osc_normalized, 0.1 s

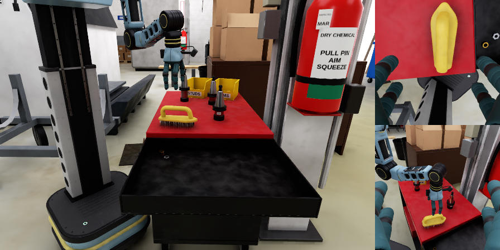R 445 -71 1200, -28 94 -18, 95 30 7, 112, tips 19 -66 131, 19 66 131, -19 66 131, -19 -66 131. L 347 243 863, -6 10 -99, 56 -82 -12, 90, tips 19 53 131, 19 -53 131, -19 -53 131, -19 53 131. Camera 1035 -347 1022, -68 65 -35, 69 72 0

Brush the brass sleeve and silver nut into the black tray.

[0.000, 0.000, 0.000, 0.000, 0.000, 0.000, -1.00, 0.000, 0.000, 0.000, 0.000, 0.000, 0.000, 0.000, 0.000, 0.000, 0.000, 0.000, 0.000, 0.003, 0.000, 0.007, 0.000, 0.000, 0.000, -0.61, 0.000, 0.000, 0.000, 0.000, 0.000, 0.000, 0.000, 0.000, 0.000, 0.000, 0.000, 0.000]
